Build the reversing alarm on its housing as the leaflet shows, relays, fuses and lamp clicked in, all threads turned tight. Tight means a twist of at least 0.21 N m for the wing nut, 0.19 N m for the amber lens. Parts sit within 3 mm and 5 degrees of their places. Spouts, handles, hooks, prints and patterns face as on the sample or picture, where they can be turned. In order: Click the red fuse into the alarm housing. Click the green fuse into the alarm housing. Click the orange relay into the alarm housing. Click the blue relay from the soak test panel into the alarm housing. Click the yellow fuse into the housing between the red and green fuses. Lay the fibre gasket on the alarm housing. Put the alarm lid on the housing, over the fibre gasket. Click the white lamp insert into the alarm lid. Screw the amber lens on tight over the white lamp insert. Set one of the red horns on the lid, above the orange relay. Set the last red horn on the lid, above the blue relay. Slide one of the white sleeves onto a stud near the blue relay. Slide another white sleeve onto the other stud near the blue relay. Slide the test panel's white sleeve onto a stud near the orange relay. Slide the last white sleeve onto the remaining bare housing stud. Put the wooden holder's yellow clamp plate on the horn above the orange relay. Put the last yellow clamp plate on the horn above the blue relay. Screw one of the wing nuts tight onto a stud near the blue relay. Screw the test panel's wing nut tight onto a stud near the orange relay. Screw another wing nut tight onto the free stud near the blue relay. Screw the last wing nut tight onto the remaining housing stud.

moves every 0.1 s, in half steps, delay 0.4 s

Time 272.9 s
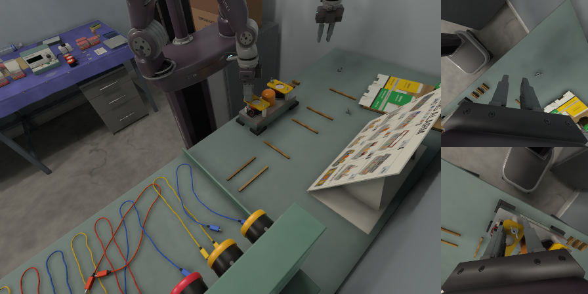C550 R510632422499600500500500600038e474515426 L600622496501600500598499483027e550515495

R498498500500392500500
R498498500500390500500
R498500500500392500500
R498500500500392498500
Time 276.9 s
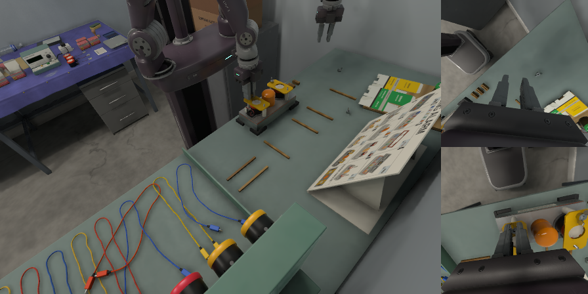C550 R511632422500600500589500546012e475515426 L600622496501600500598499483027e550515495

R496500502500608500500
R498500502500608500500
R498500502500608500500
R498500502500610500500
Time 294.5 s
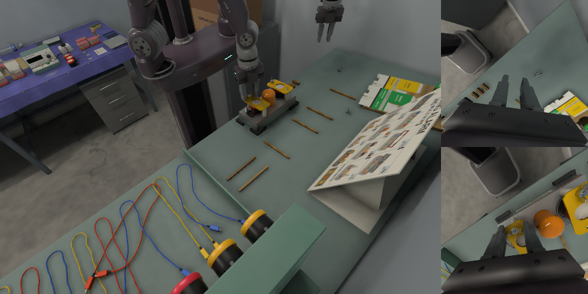C550 R510632422499600501586501551037e475515426 L600622496501600500598499483027e550515495

R498500500500392498500
R498500500500392498500
R498498500500392500500
R498498500500392500500
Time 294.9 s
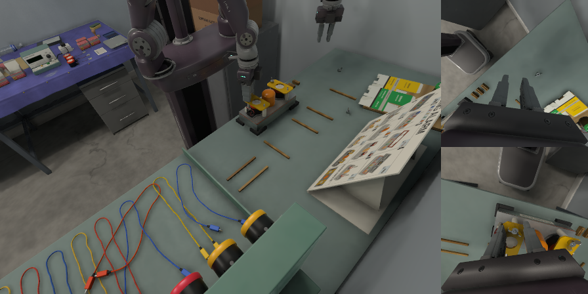C550 R510632422499600500520500598037e475515426 L600622496501600500598499483027e550515495

R496498500500392500500
R496498500500392500500
R498498500500392500500
R498500500500392498500
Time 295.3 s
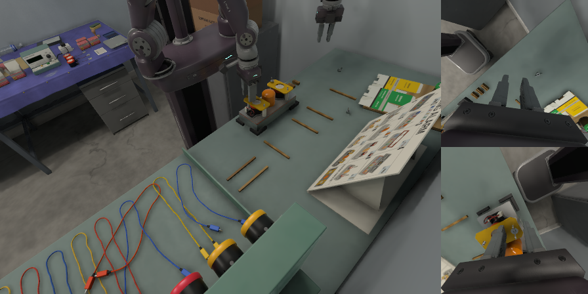C550 R510632422499600500442499581037e475515426 L600622496501600500598499483027e550515495

R498500500500392498500
R498498500500392500500
R498498500500390500500
R496498500500392500500
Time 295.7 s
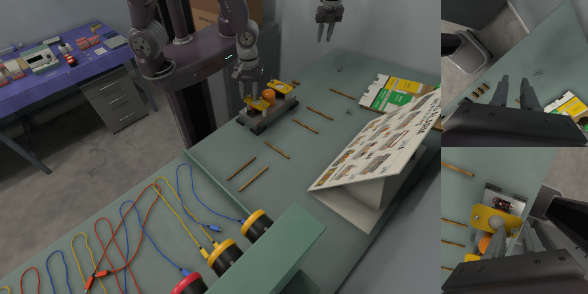C550 R510632422499600500401499512037e475515426 L600622496501600500598499483027e550515495

R496498500500392498500
R498498500500400498500
R498500500500438500500
R498500500500478500500
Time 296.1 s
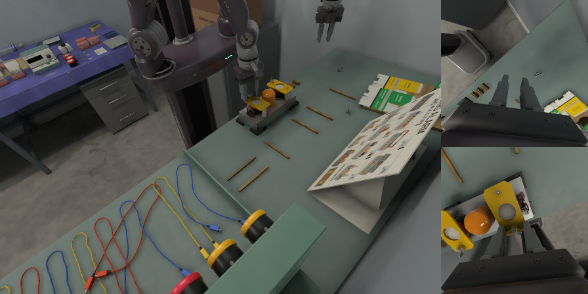C550 R510632422499600500424499435037e475515426 L600622496501600500598499483027e550515495

hold
R496498500500502500463
hold
R498498500
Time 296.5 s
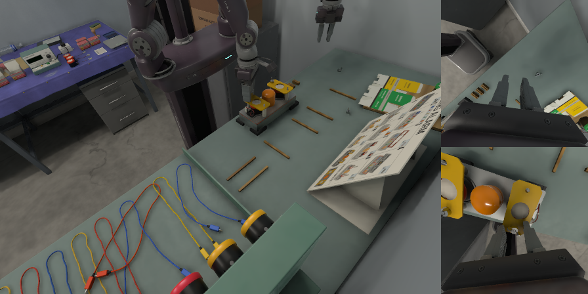C550 R510632422499600500464500407037e475515426 L600622496501600500598499483027e550515495

hold
R498498500500506498500
R498500500500542498500
R498500500500580500500
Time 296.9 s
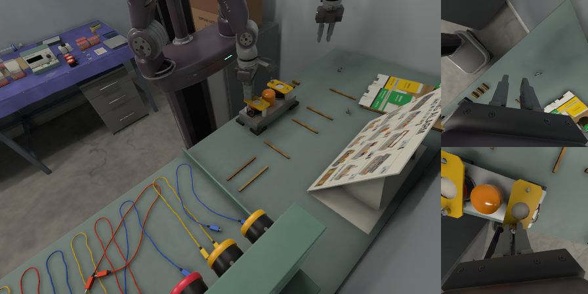C550 R510632422499600500463500407013e475515426 L600622496501600500598499483027e550515495

R498500500500596500500
R498500500500600500500
R498500498500600500500
R498500498500600500500
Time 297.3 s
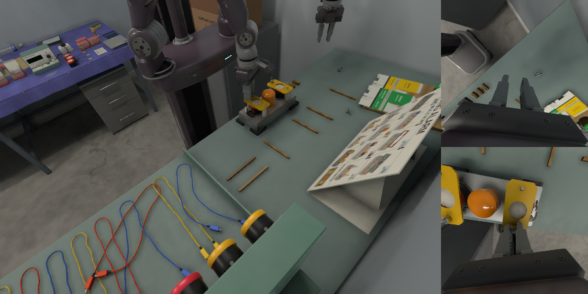C550 R510632422499600500436500423012e475515426 L600622496501600500598499483027e550515495

R498500498500598500500
R496500498500600500500
R496500498500600500500
R496500498500600500500
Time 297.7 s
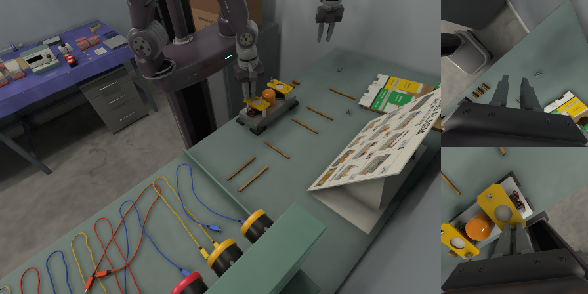C550 R510632422499600500401499489012e475515426 L600622496501600500598499483027e550515495

R496500500500600500500
R496500500500600500500
R496500500500600500500
R494500500500600500500
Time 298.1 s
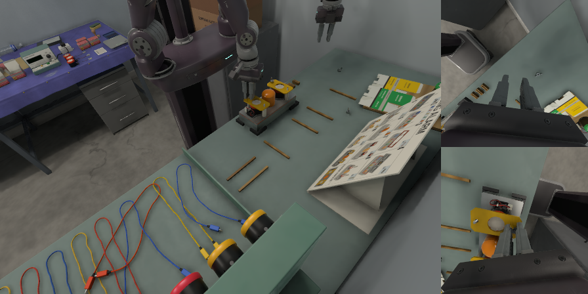C550 R511632422499600500420499560012e475515426 L600622496501600500598499483027e550515495

R494500500500600500500
R494500500500600500500
R494500500500600500500
R494500500500598500500
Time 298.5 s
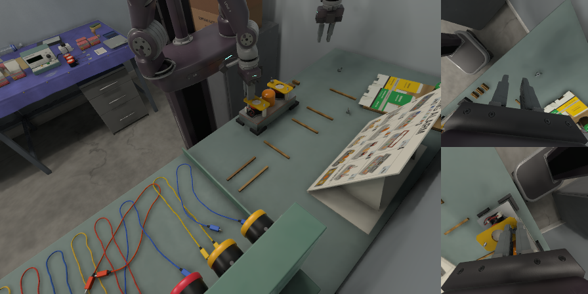C550 R511632422499600500484500599012e475515426 L600622496501600500598499483027e550515495

R494500502500598500500
R496500502500600500500
R496500502500602500500
R496500502500602500500
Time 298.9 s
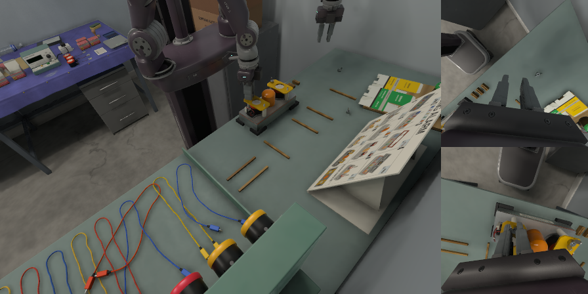C550 R511632422499600500556500583012e475515426 L600622496501600500598499483027e550515495

R496500502500600500500
R496500502500594500500
R496500502502560500500
R498500502502524500500
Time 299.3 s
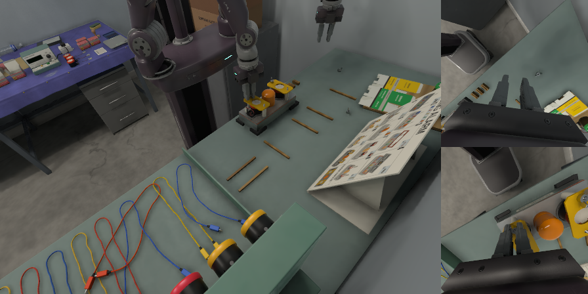C550 R510633422499600500598501521013e475515426 L600622496501600500598499483027e550515495

hold
hold
R498500502500504500514
hold
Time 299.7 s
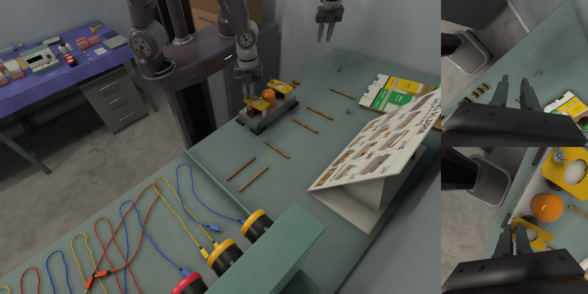C550 R510633422499600500598501478013e475515426 L600622496501600500598499483027e550515495

hold
hold
hold
hold
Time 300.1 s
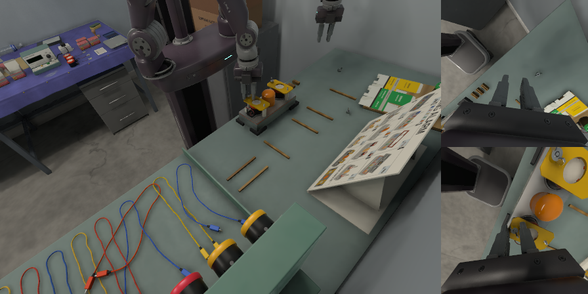C550 R510633422499600500597501476027e476515426 L600622496501600500598499483027e550515495

R496480500 L506506496500476500500
R494462498 L516518493500450500500
R481460483500508500500 L524526489500430500500
R466468464500518500500 L529532487500414500500
R447488440500530500500 L531534485500406500500
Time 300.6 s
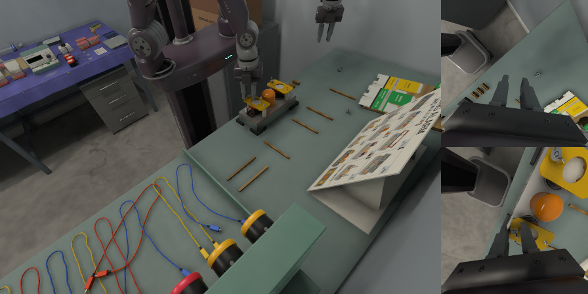C550 R510631422499600500597501476027e474514426 L601623496501600500599499490027e551516495

R430512421500540500500 L531534485500406498500
R420522414500544500500 L531534485500406498500
R418524414498544502500 L531534485500406498500
R418524414498544502500 L531534487500404498500
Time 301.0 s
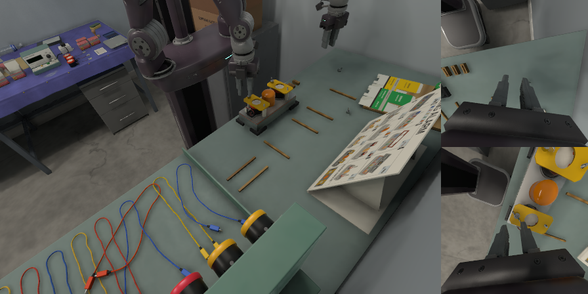C550 R504625414500600501593501464027e467509423 L607630493500600500587500549027e558523494

R418524416498544502500 L533534486500404498500
R424522421498540502500 L533534484500406498500
R433518429498534502500 L529532485500410498500
R450514448498526502500 L524526489500426498500
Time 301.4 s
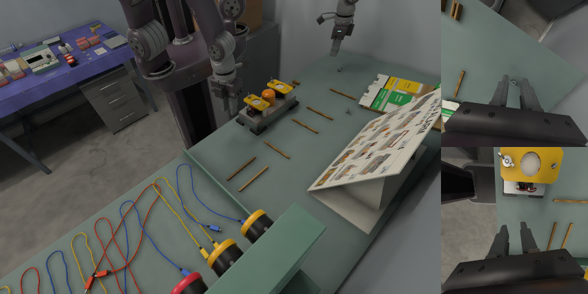C550 R487630395500600502576501435027e461510411 L615638490500600500532500595027e565532492

R466508468498518502500 L518518493500448498500
R481504483 L508508498500472500500
R492500494498502500500 L500500500
hold
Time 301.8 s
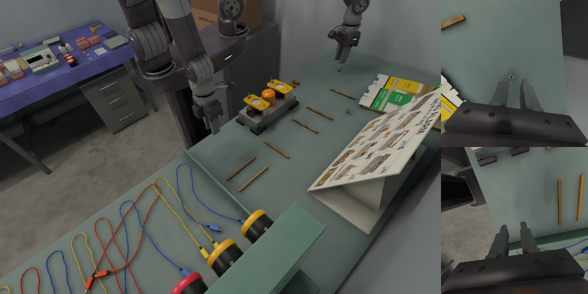C550 R474634381500600502557502418027e456513401 L622645487500600501468500595027e570541490

L498498500500500498500
R498500500
hold
hold
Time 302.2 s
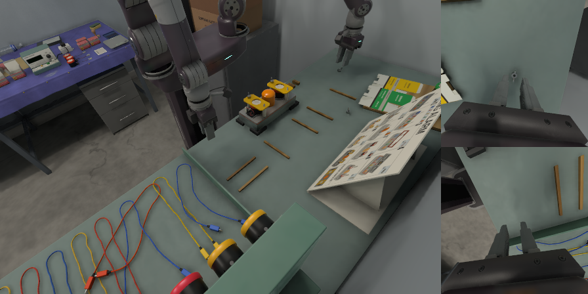C550 R472635378500600501554501416027e455513400 L623647486500600501456499590027e572543490

L496496500
L496502500
L496514500
L498524500
L498530500
L498528500
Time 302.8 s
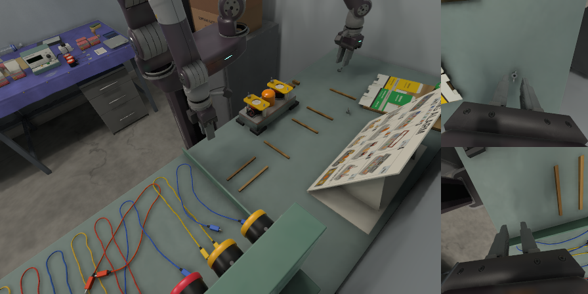C550 R472635378500600501554501416027e455513400 L623647486500600501456500590027e571543490

L496524500
L498514500
hold
hold
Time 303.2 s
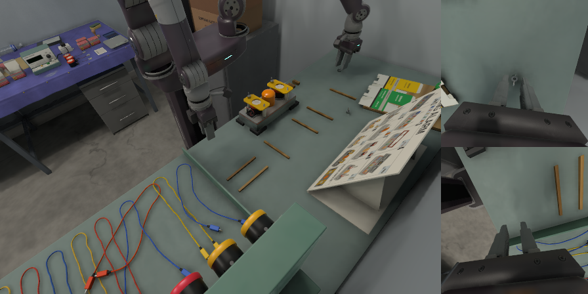C550 R472635378500600501554501416027e455513400 L623653486500600501456500590027e573547490

L496498500500500500473
hold
hold
hold
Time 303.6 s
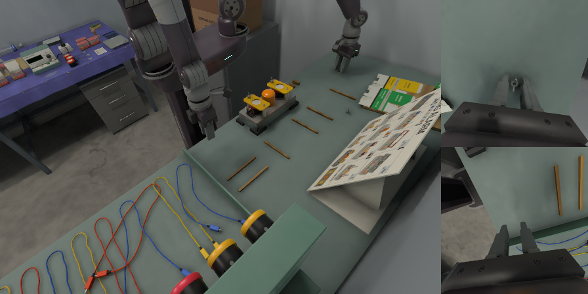C550 R472635378500600501554501416027e455513400 L623656486500600501456500590027e574549490

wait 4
L496496498
hold
hold
hold
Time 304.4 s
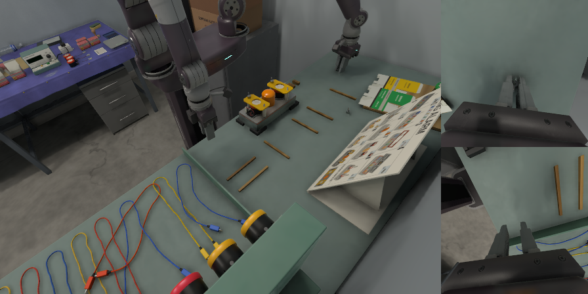C550 R472635378500600501554501416027e455513400 L623656486500600501456500590013e574549490

L498480500
L492460496500498500500
L469450479500486500500
L444448459500470500500
L425452443500458500500
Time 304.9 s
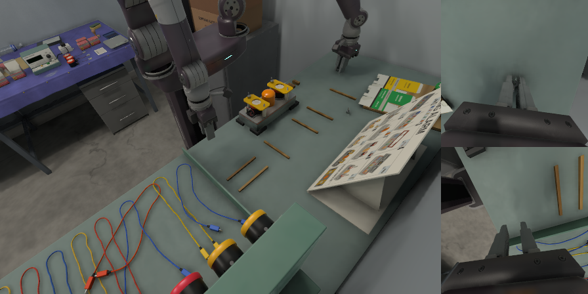C550 R472635378500600501554501416027e455513400 L623655486500600501456500590013e573548490

L413460434500452502500
L409462432498450502500
L409462432498448502500
L409462432500448502500
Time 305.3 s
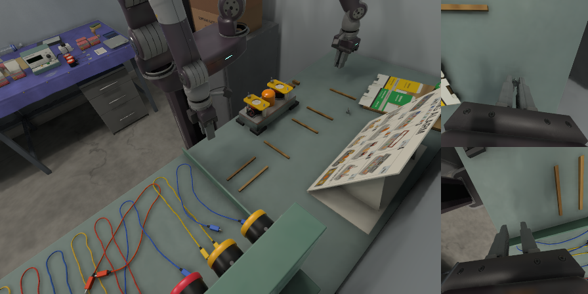C550 R472635378499600501554501416027e455513400 L615645480501600501443500582013e566535485

L409462430500448502500
L407464430498448502500
L407462430498448502500
L409462432498450502500
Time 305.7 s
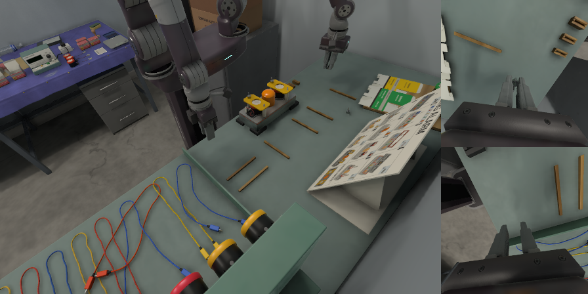C550 R472635378499600501554501416027e455513400 L596637464501600501416501555013e553523476

L409464430498448502500
L409464430500448502500
L411464432500450502500
L419468438498454502500
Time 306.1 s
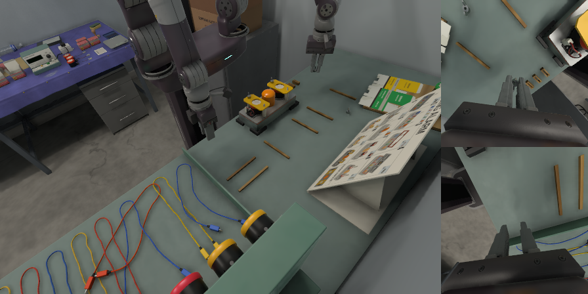C550 R472635378499600501554501416027e455513400 L576629449501600501402501519013e539514469

L429476445498458502500
L452496464498472502500
L475514483498488502500
L492514496
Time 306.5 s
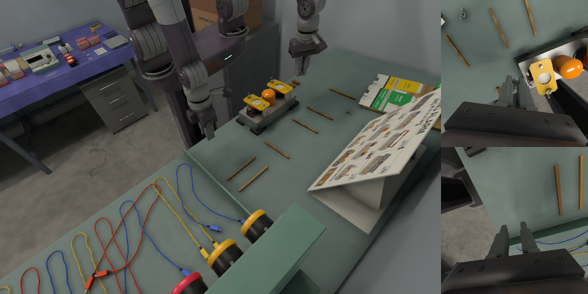C550 R472635378500600501554501416027e455513400 L557621434501600501402501481013e526509465

L498504500500498500500
hold
hold
L500510502
